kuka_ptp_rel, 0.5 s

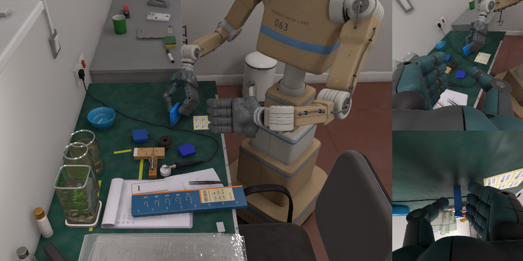R joints -14 31 114 -135 54 75, 462 -316 50, 64 29 -71, -34 94 8, 45, tips 0 -37 180, 43 34 183, 14 34 183, -14 34 183, -43 34 183. L joints 40 16 74 82 -96 4, 585 31 274, -7 -90 -44, -94 21 -28, 56, tips 0 43 180, 43 -39 183, 14 -39 183, -14 -39 183, -43 -39 183. Torso joints 541. Camera 1411 664 1075, -56 -51 -65, -68 74 0

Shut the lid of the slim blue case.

R: PTP_REL {A1 0.64, A2 3.36, A3 3.78, A4 0.26, A5 2.20, A6 4.93}
R: GRIP(45.8)
R: SET_index({index_x 0.0, index_y -7.2, index_z 0.5})
L: GRIP(55.6)
